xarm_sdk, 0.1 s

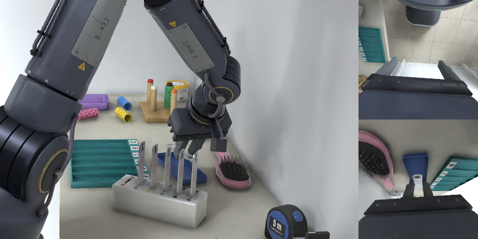R 359 -510 52, 55 13 -82, -22 98 0, 21. L 375 -42 278, 0 0 -100, 0 100 0, 110. Camera -754 -257 489, 93 -20 -31, -19 -98 6
right.set_servo_cartesian([359.4, -509.8, 51.7, 179.8, 34.6, -167.6])
right.set_gripper_position(161)
left.set_servo_cartesian([374.9, -41.8, 278.1, 179.9, -0.1, -180.0])
left.set_gripper_position(850)

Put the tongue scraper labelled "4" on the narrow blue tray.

right.set_servo_cartesian([358.5, -509.8, 48.6, 179.7, 34.6, -167.6])
right.set_gripper_position(85)
left.set_servo_cartesian([375.0, -42.0, 278.1, 179.9, -0.1, -180.0])
